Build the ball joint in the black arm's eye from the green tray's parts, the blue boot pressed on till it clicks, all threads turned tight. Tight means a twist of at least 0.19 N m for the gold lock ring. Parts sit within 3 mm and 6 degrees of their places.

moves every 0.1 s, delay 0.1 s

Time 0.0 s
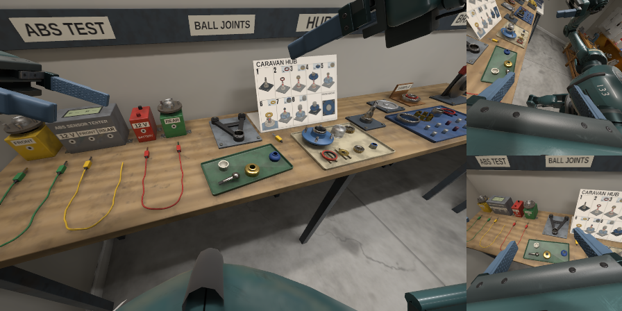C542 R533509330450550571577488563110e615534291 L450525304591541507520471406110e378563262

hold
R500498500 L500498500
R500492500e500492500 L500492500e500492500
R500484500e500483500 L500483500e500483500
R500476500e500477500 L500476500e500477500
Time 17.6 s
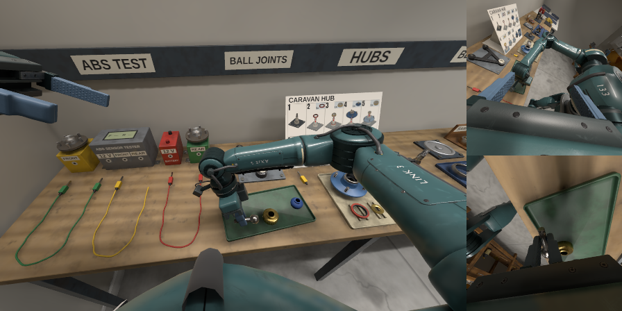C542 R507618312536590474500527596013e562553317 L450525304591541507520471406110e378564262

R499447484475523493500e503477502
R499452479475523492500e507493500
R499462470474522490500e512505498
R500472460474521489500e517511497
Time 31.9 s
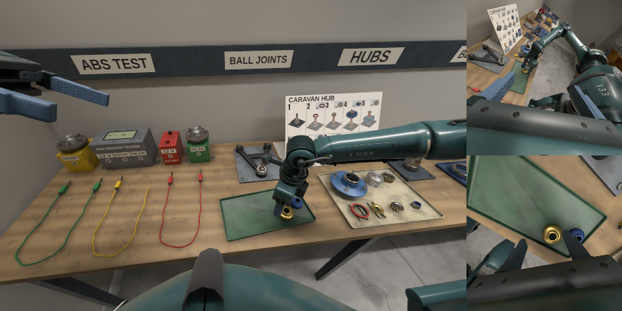C542 R538617324500600500555500584070e606536301 L450525304591541507520471406110e378563262

hold
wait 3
R500501500
hold
hold
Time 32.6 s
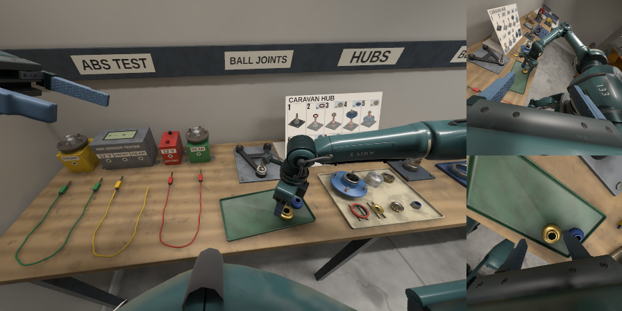C542 R538617325500600500555500584070e606536301 L450525304591541507520471406110e378563262

hold
R501499501500506500500
R503497501500512500500
R505495501500520500500
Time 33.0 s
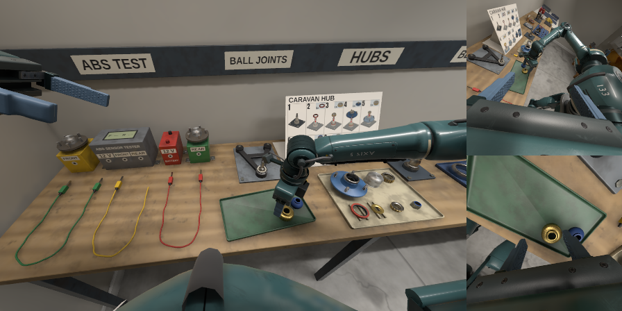C542 R539617325500600500559500581070e606536301 L450525304591541507520471406110e378563262

R505494500500526500500
R505496500499529500500
R506498501499530500500
R506500501500531500500e504500496
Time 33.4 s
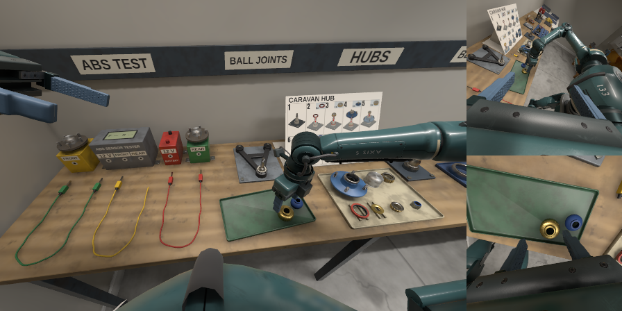C542 R541615325500600500584500554070e608536299 L450525304591541507520471406110e378563262

R506502501500531500500e503498497
R505504501500529500500
R505505501500527500500
R504505500500521499500
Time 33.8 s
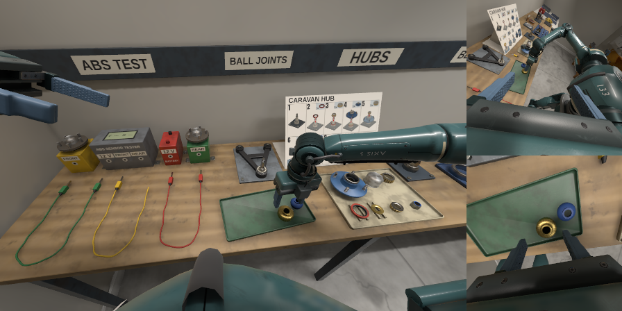C542 R543616325500600500599500513070e610537297 L450525304591541507520471406110e378563262

R503503501500515499500
R501502501500508500500
R501501500
hold
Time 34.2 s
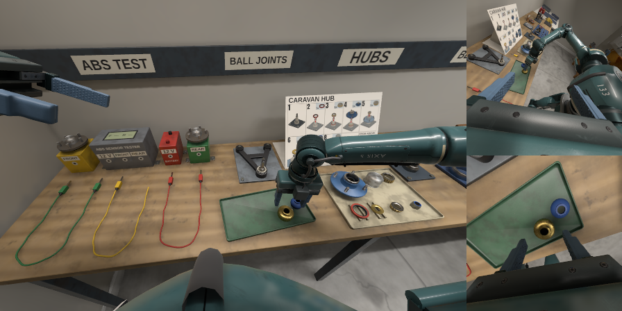C542 R544617326500600500600500494070e610538297 L450525304591541507520471406110e378563261

hold
R499510499
R499521499
R500528499
